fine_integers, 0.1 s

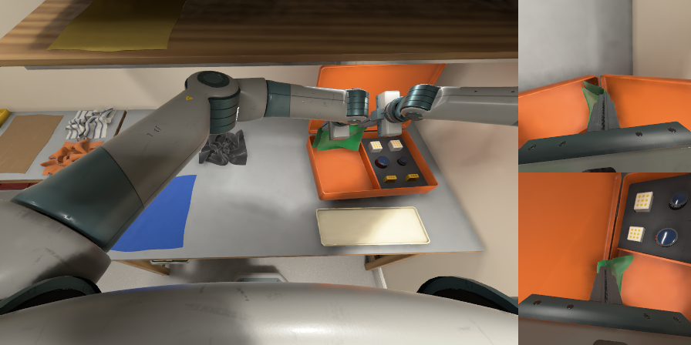R 692 -383 956, 54 8 -84, -84 -6 -55, 2. L 681 -247 955, 54 -6 -84, 84 6 54, 2. Base. Head 0 58. Camera 125 -4 1536, 52 0 -85, 0 -100 0
69191,-38323,95586,-19548,17903,-4995,180,68081,-24746,95459,18259,19119,4825,228,0,0,0,-2,10139

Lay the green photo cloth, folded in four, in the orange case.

68514,-38379,94702,-19626,17992,-4849,0,67421,-24760,94566,18291,19205,4627,80,0,-3,2,-29,10131
